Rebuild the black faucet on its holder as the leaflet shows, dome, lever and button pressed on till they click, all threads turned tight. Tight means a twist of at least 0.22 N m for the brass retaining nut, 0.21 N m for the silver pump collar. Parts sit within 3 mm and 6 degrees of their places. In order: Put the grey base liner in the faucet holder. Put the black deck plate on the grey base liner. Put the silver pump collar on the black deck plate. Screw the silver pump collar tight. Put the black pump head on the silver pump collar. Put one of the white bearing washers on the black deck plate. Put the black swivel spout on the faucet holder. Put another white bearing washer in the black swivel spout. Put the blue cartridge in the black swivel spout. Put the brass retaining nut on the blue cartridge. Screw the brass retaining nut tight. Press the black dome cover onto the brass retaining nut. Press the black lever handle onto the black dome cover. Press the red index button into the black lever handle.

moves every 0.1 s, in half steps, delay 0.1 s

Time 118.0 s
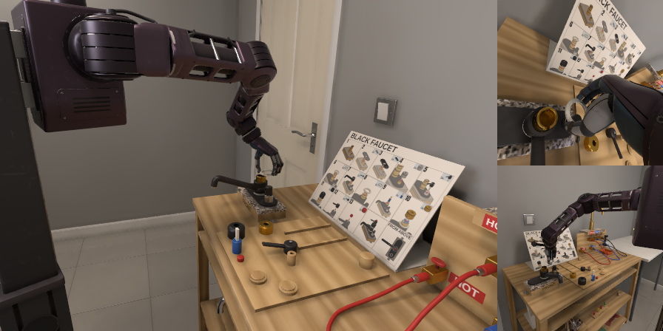C518 R518584490501600499598499481042t513513605i517567605m503568605r489562602l477564592e502503438

R478514541502496500500
R488526519
R495524505502498500500
hold
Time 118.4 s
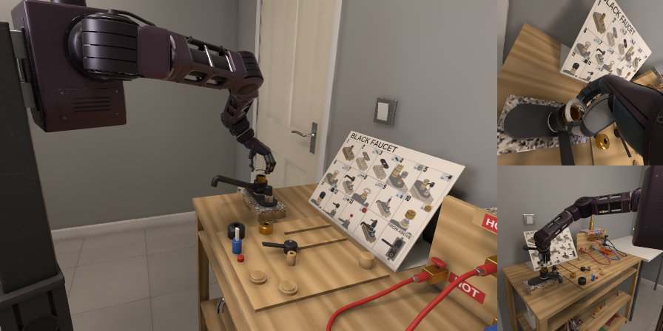C518 R515588496501600499598499483042t513513605i517567605m503568605r489562602l477564592e497508442

hold
hold
hold
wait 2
R497500497
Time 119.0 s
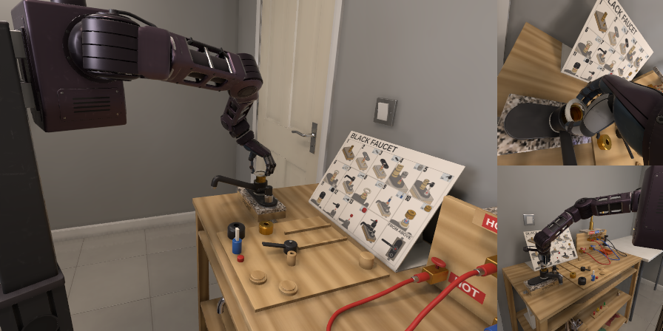C518 R515588496501600500599499483042t513513605i517567605m503568605r489562602l477564592e498508442

hold
hold
hold
R498502500496500501500
R498508500492500502500
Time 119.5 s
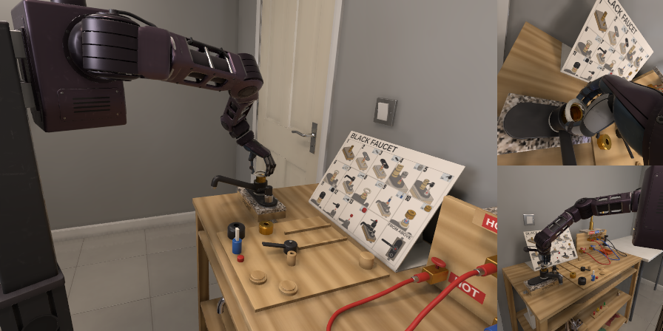C518 R515588495501600499599499483042t513513605i517567605m503568605r489562602l477564592e497509442

R498514500
R498516500496500501500
R498520500
R498520500500500500500
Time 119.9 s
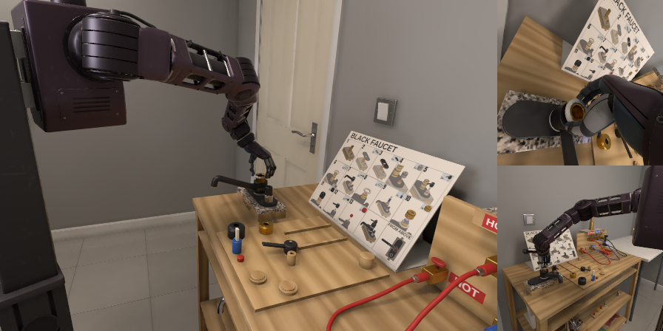C518 R516591495500600495599499483042t513513605i517567605m503568605r489562602l477564592e495512443

R498512498
hold
R498500498
hold
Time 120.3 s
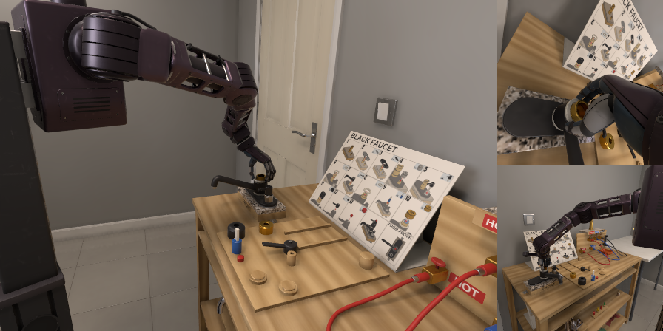C518 R516594495500600495599499483042t513513605i517567605m503568605r489562602l477564592e495513443

hold
Rt499511499i500494500m501496500r500499500
Rt499500500i500499500m500499500r500499500
Rt500498500i500502500m500502500r500502500l500502500
Rt501496500i500504500m500504500r500505500l500505500
Rt501491500i500509500m500509500r500514500l500511500
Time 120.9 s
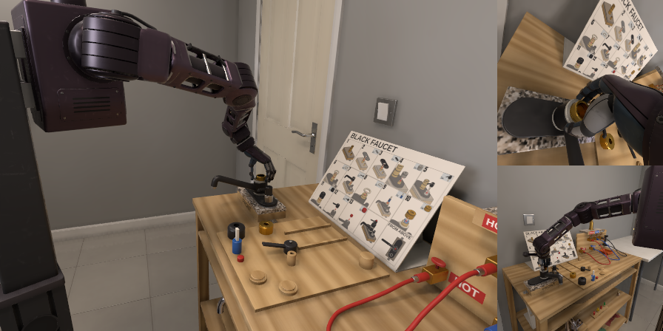C518 R516594495500600495599499483046t512510605i518568605m503570605r489562602l477565592e495514443

Rm500507500l500511499
Rt500495500i500504500m500502500
Rt500499500
R498490500t500501500i500499500l500501500
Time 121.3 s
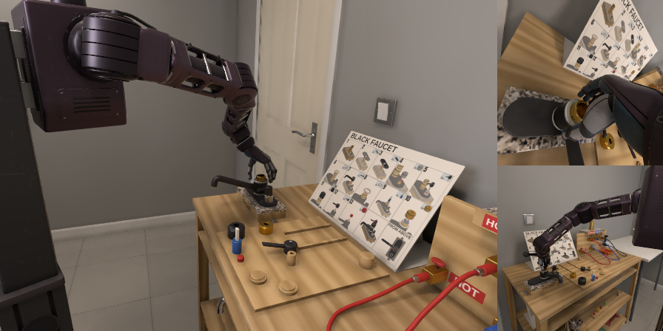C518 R516594495500600495599499483060t513503605i518576605m503576606r489575603l477576591e495514443

R498472500
R494458493500496500500t500511500i500488500m500489500r500489500l500493501
R491452475500490500500i500487500m500488500l500487501
R488462452500480500500t500510500m500489500r500489500l500489500
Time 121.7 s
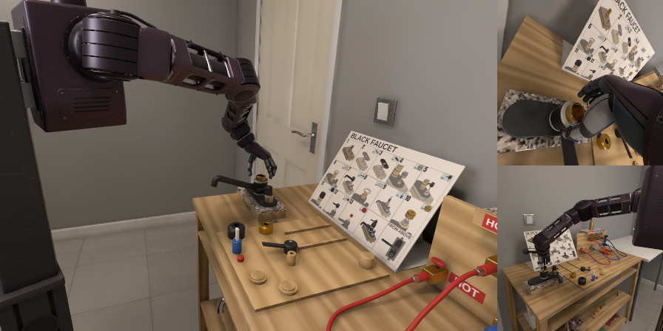C518 R515588494500600496599499485049t513508605i518570605m503570606r489571603l477573592e499507441

R482484426500470500500t500503500l500497499
R476502409500464502500t500502500l500499500e555462433
R473508402500462502500t500501499i500499500m500499499e549468432
R473508402500462502500t500509498i500495499m500497499e543474433
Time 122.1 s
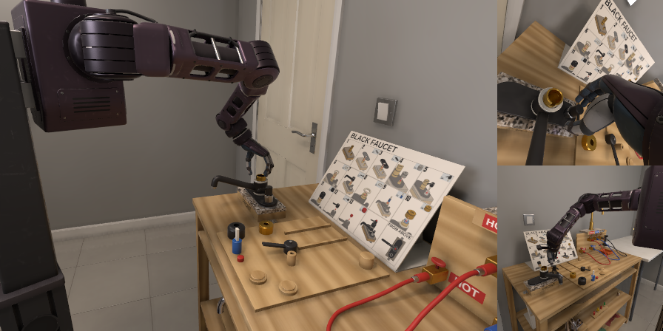C518 R512585479501600497600499507035t513514605i518562605m503562606r489563603l477565592e510499428

R473508403500462502500t500503500i500498500m500499500l500499500
R473508403500462502500t500501500i500501500m500501500
R474508405500462502500t500497501
R473508403500462502500
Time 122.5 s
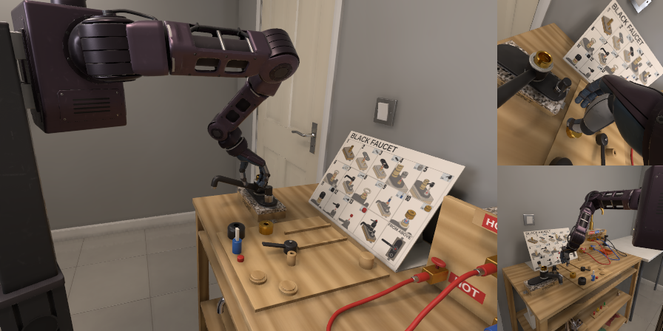C518 R506587459501600498594500534030t513518604i518561605m503561605r489563603l477564592e517497413

R474508405500462502500e529534379
R474508405500462502500e525550347
R475508403502462500500e508550337
R476508407502462500500e491534342
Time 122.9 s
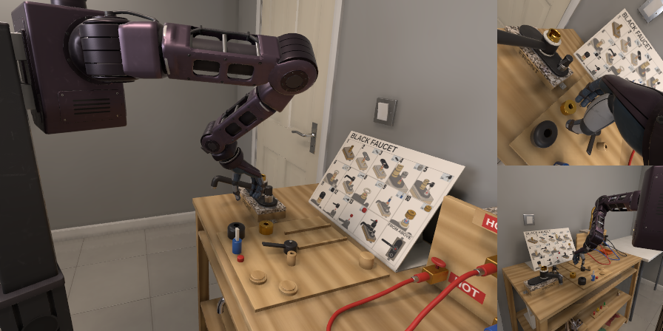C518 R501588440500600499582500558033t513516605i518562605m503562605r489563603l477564592e521505385

R475512411500464500500e475528344
R478520425500470502500e465524366
R485532450500480502500e471522414
R493542475500490500500e481528461
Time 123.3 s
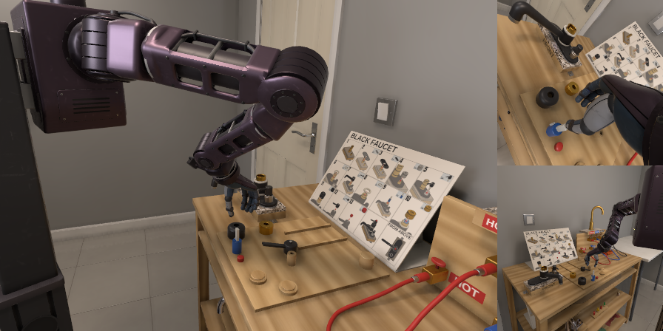C518 R497592422500600500566500575033t513516605i518562605m503562605r489563603l477564592e516510360

R498548492500496500500e485538489
R500548500e491534498
R500544502e492532502
R498532502e492526500
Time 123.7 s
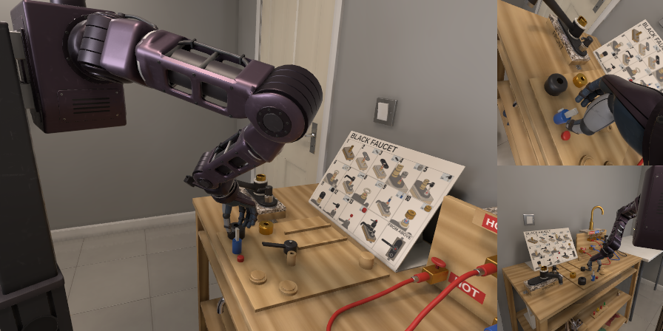C518 R497601421500600500563500577033t513516605i518562605m503562605r489563603l477564592e514517359

hold
hold
hold
hold
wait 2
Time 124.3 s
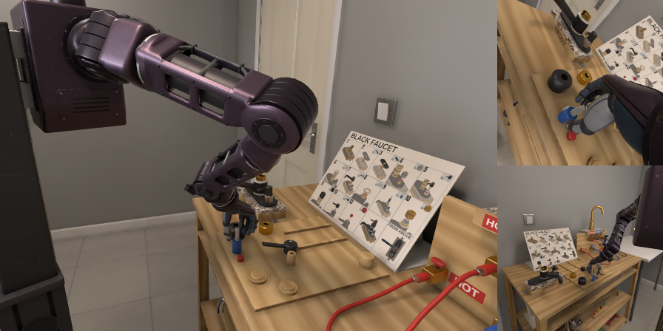C518 R496604421500600500563500577033t513516605i518562605m503562605r489563603l477564592e513519359

R500500502
hold
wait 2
R498510502500496500500
R498520502500492500500
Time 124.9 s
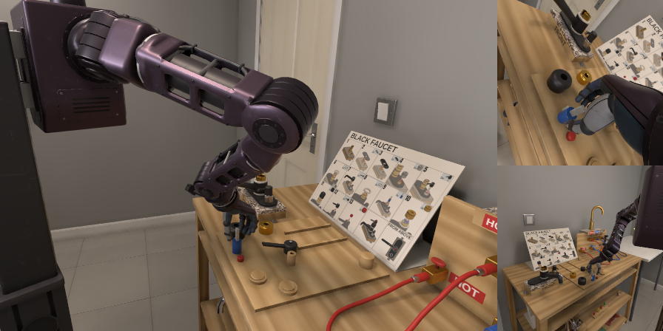C518 R497605421500600500563500577033t513516605i518562605m503562605r489563603l477564592e513519359

R498524502500492500500e493516497
R498524502e493518495
R498514500
hold
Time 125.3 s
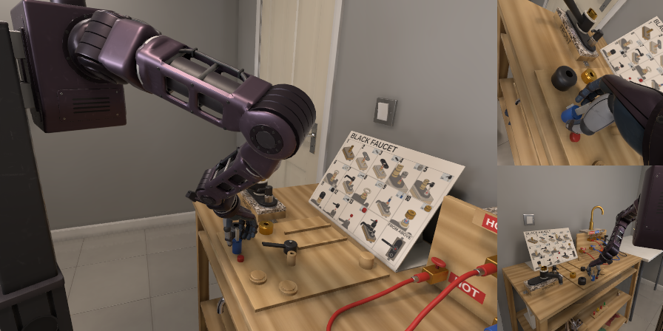C518 R497610421500600500560500580033t513516605i518562605m503562605r489563603l477564592e512522359

R498500500
Rt500507500i500495500m500495500r500493500l500495500
Rt500513500i500489500m500489500r500487500l500489500
Ri500489500m500488500l500489500
Rt500504499i500499500m500499500r500495499l500495500
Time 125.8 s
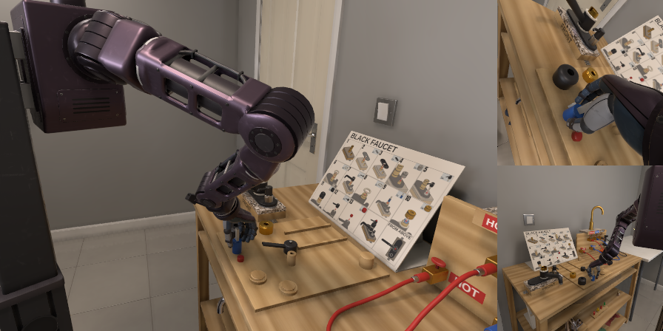C518 R497610421500600500560500580020t513523605i518556605m503556605r489555603l477557592e512522359

R498500502t501509497i500499499m501500499
Rt501515494i500496498m501499498
Rt501514495i499494498m501496498
Ri499491498m500493498r500499500l500498500
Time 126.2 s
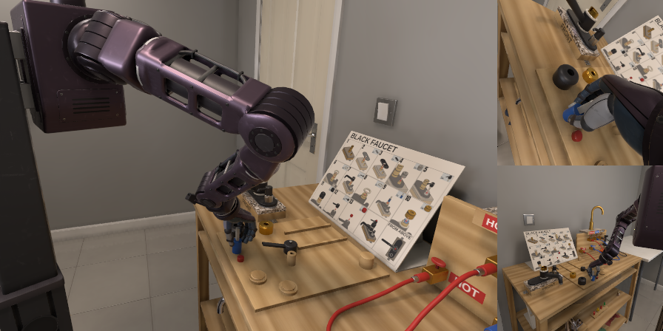C518 R497610421500600500560500580018t513526604i518556605m503558605r489552602l477554592e512522359

Rt501511497
Rt500509498i500492498
Rt500507498i500494498m500495498
Rt500509498
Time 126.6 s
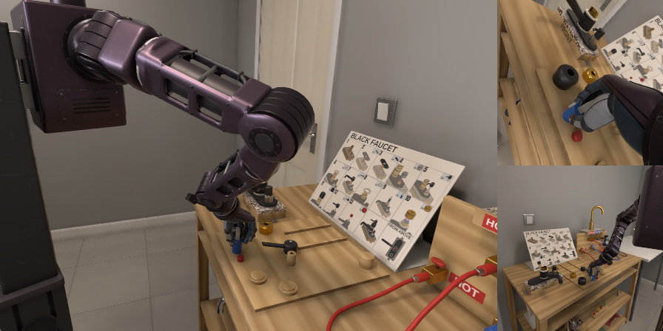C518 R497610421500600500560500580018t513525604i518555605m503556605r489551602l477553592e512522359

Ri500496499e494504489
Re485512477
Re479518468
Re476520466
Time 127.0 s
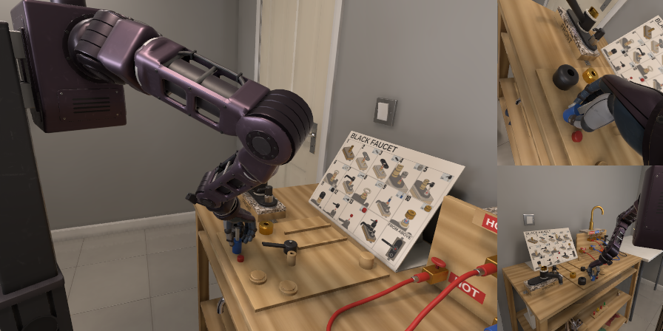C518 R497610421500600500560500580018t513525604i518555605m503557605r489551602l477552592e510525356

Re475520469
Re475518471
Re473520471
Re474520473
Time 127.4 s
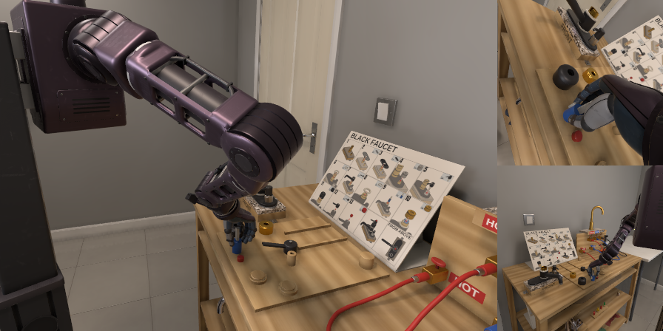C518 R497610421500600500560500580018t513525604i518555605m503557605r489551602l477552592e504529350

Re472520475
Re473518477
R498494502e475514479
R498480502
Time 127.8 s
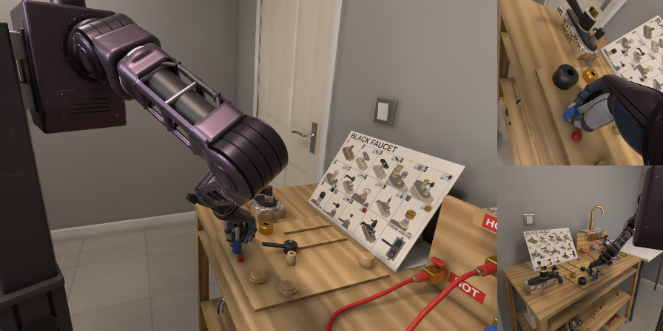C518 R497610421500600500560500580018t513525604i518555605m503557605r489551602l477552592e499532345

R499462504500498498500
R501446514500494500500
R507442531500484500500
R515450562500466500500
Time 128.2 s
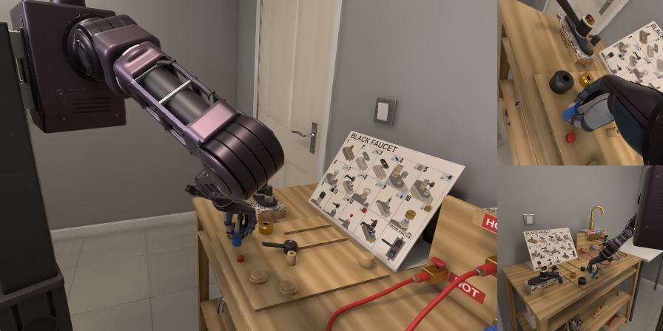C518 R497601423500600500557500582018t513525604i518555605m503557605r489551602l477552592e501528345

R521460588500450500500
R526462603502442502500
R527464605502442502500t501511497i499494499
R527462607502440502500t501513496i499493498m501495498
